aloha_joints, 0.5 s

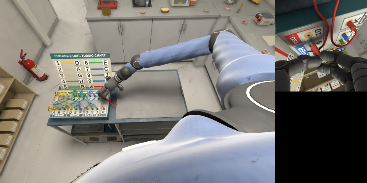R joints 59 47 -95 108 -24 -1 -6, 655 4 115, 12 77 -63, -80 45 39, 0, tips 0 -11 158, 15 6 159, -15 1 159. Torso joints 924. Base. Head -25 58. Camera 119 -37 904, 47 -22 -85, -43 -90 0
[1.036, 0.818, -1.658, 1.882, -0.419, -0.016, -0.110, 0.00, 0.000, -0.011, 0.158, 0.015, 0.006, 0.159, -0.015, 0.001, 0.159, 0.924, 0.000, 0.000, 0.000, -0.441, 1.017]

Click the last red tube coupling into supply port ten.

[1.026, 0.818, -1.659, 1.877, -0.411, -0.019, -0.116, 0.00, 0.000, -0.010, 0.157, 0.015, 0.005, 0.159, -0.015, 0.000, 0.158, 0.924, 0.000, 0.000, 0.000, -0.439, 1.017]
